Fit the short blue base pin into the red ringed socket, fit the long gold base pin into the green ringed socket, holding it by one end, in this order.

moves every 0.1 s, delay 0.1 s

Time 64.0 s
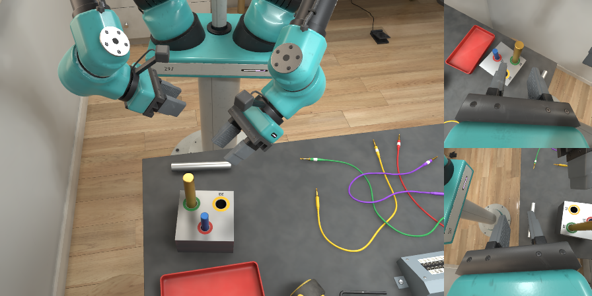C551 R475632389574563523529501404035 L498634357429558461452499588040

hold
hold
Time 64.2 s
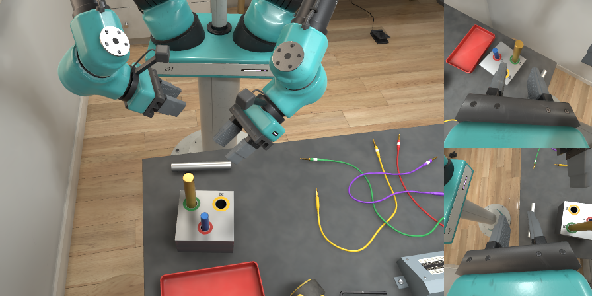C551 R475632389574563523529501404035 L498634357429558461452499588040

hold
hold
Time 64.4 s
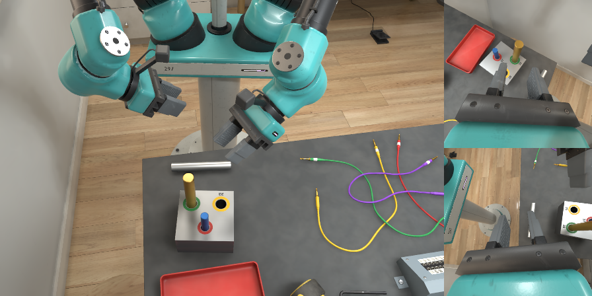C551 R475632389574563523529501404035 L498634357429558461452499588040

hold
hold
